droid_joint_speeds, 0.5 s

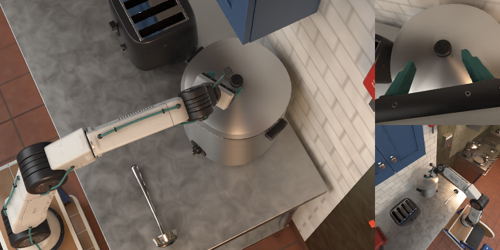R joints 4 16 74 28 55 138, 953 4 405, 60 34 -72, 49 -87 0, 80. Camera 552 -636 2069, 14 32 -94, 90 -44 -2

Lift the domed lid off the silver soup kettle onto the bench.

[-0.04, 0.16, -0.01, 0.03, -0.15, -0.05, 0.27]
